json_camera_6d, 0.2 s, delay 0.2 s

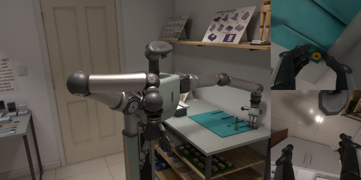R 80 269 894, 5 96 27, 75 -21 63, 126, tips 0 -75 145, 23 74 147, 0 74 147, -23 74 147. L 925 272 1713, 5 96 27, 68 -22 70, 36, tips 0 28 145, 23 -26 146, 0 -26 146, -23 -26 146. Base. Camera 800, -5 -96 -27
{"right": {"position": [0.080, 0.269, 0.894], "rotation": [-0.663, -0.167, 0.729, 0.747, -0.213, 0.630], "gripper": 0.126, "thumb": [0.000, -0.075, 0.145], "index": [0.023, 0.074, 0.147], "middle": [0.000, 0.074, 0.147], "ring": [-0.023, 0.074, 0.147]}, "left": {"position": [0.925, 0.272, 1.713], "rotation": [-0.732, -0.148, 0.665, 0.680, -0.225, 0.698], "gripper": 0.036, "thumb": [0.000, 0.028, 0.145], "index": [0.023, -0.026, 0.146], "middle": [0.000, -0.026, 0.146], "ring": [-0.023, -0.026, 0.146]}, "base": [0.000, 0.000, 0.000]}

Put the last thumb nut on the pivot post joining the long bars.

{"right": {"position": [0.080, 0.269, 0.894], "rotation": [-0.663, -0.167, 0.730, 0.747, -0.213, 0.630], "gripper": 0.126, "thumb": [0.000, -0.075, 0.145], "index": [0.023, 0.074, 0.147], "middle": [0.000, 0.074, 0.147], "ring": [-0.023, 0.074, 0.147]}, "left": {"position": [0.925, 0.272, 1.713], "rotation": [-0.731, -0.148, 0.666, 0.680, -0.225, 0.698], "gripper": 0.023, "thumb": [0.000, 0.021, 0.145], "index": [0.023, -0.017, 0.146], "middle": [0.000, -0.019, 0.146], "ring": [-0.023, -0.019, 0.146]}, "base": [0.000, 0.000, 0.000]}
